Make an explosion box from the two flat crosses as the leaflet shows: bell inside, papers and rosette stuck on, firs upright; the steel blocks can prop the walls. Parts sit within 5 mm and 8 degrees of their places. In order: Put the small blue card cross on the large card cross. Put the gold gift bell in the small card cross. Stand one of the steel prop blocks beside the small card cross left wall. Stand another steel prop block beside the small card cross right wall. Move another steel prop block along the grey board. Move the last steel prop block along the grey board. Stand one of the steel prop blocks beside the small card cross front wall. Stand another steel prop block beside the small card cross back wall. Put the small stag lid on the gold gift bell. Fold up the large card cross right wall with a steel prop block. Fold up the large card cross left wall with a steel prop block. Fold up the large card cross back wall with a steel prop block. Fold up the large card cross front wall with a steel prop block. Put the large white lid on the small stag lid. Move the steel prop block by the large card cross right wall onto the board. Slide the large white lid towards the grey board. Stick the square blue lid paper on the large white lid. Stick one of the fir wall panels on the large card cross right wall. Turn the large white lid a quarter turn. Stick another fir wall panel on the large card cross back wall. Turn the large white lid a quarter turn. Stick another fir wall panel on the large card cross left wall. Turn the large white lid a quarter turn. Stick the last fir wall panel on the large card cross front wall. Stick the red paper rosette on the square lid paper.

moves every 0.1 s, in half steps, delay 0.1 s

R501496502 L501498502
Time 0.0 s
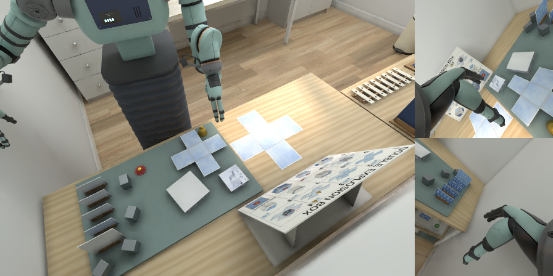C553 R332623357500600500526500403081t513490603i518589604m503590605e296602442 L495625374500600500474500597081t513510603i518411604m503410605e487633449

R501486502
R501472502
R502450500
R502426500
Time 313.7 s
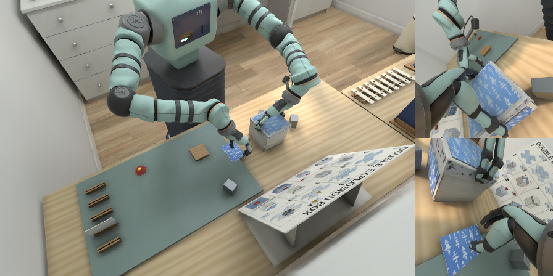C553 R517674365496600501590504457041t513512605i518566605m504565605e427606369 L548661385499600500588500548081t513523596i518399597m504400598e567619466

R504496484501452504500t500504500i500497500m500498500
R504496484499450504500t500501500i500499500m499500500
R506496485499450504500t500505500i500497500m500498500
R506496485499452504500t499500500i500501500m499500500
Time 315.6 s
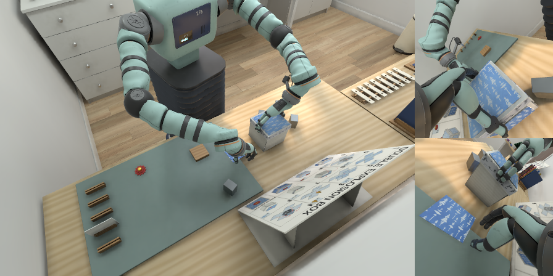C553 R520677355490599494591511540036t513515605i518563605m503564605e438611371 L548661385499600500588500548081t513523596i518399597m503400598e567619466

R498514510500500498500
R495510511
R492504515500498500500
R490500516
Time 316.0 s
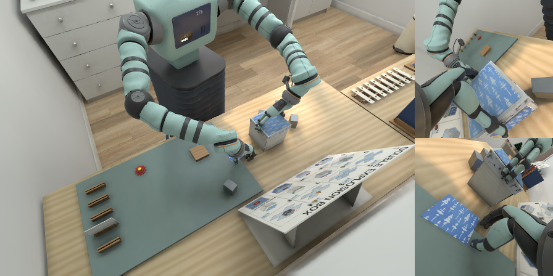C553 R520680357491599495591510540036t512515605i518563605m503564605e437613371 L548661385499600500588500548081t513523596i518399597m503400598e567620466

R490498518
R489498520
R486498524t503500500
R483498529500498500500
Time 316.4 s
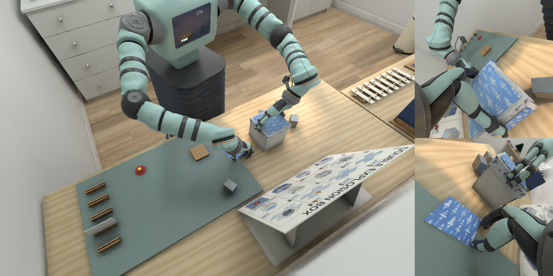C553 R518680360491599494590511541036t511515605i518563605m503564605e435613371 L548661385499600500588500548081t513523596i518399597m503400598e567620466

R482498533t503500500e484494496
R482498533502498500500t503500500e486492497
R482498533502496500500
R482498533
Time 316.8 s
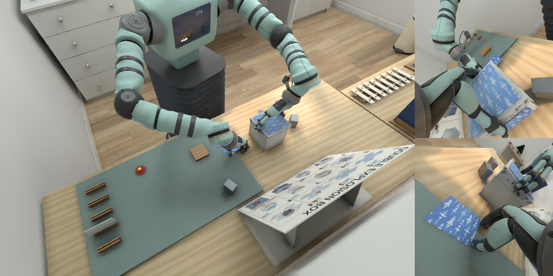C553 R514680366491599494590511542036t512515604i518563605m503564605e430611370 L548661385499600500588500548081t513523596i518399597m503400598e567619466

R482498533
R482498533500498500500
R482498533
R482498533500498500500
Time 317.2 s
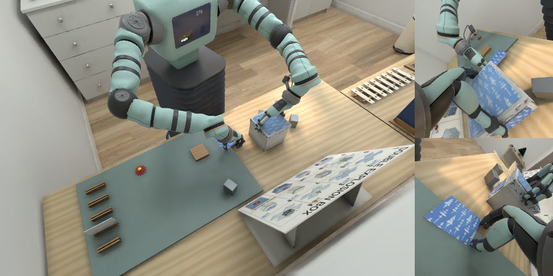C553 R510680373491599494589511544036t513515604i518563605m503564605e426610369 L548661385499600500588500548081t513523596i518399597m503400598e567619466

R482498533
R482498533502498500500t501501500
R484498533
R484498533500498500500
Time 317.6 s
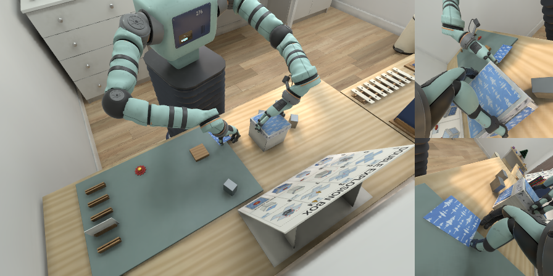C553 R507680380491599494588511545036t513515604i518563605m503564605e422609369 L548661385499600500588500548081t513523596i518399597m503400598e567619466

R482498533500496500500t501501500
R482498533
R483498531
R485498527500498500500 Li499504501m501500500
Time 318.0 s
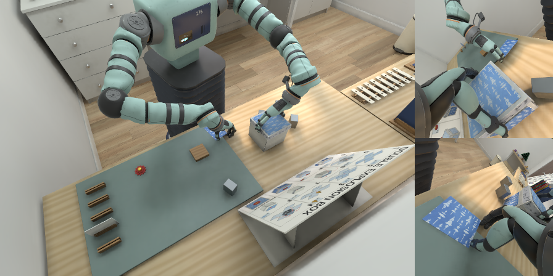C553 R503680387491599494587511547036t513515604i518563605m503564605e420608369 L548661385499600500588500548081t513523596i518399597m503400598e567619466

R488498524
R489498520
R490498516t501500500
R492498515t500497500i500503500m500503500
